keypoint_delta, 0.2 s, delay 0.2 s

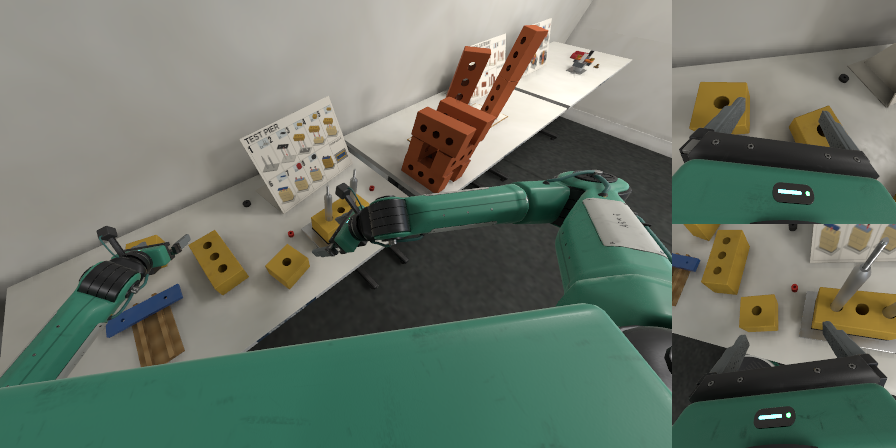R -18 499 333, -58 75 32, 49 1 87, 110. L -504 562 350, -18 56 81, 98 -1 22, 110. Base. Camera 686, 0 80 60, 100 0 0

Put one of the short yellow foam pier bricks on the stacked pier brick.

R412553484508511507523509498 L423527509457503510472501463 B500500500
